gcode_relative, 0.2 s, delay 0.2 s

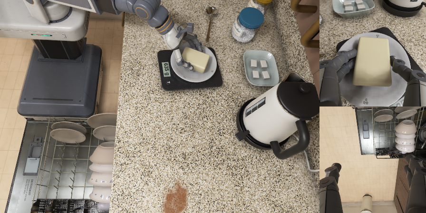R 640 21 977, 0 0 -100, 0 100 0, 126, tips 0 -75 146, 12 74 147, -12 74 147. L 340 736 959, 28 70 -66, 93 -36 1, 61, tips 0 40 145, 12 -38 146, -12 -39 147. Camera 837 566 1660, -40 7 -91, -1 100 7

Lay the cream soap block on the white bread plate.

T2 G91 G1 X-4.1 Y-9.6 Z14.7 A0.0 B0.0 C0.0 S75.7
T2 M100 (thumb) 0.0 6.7 0.1
T2 M100 (index) 0.0 -6.4 0.0
T2 M100 (middle) 0.0 -6.3 0.0
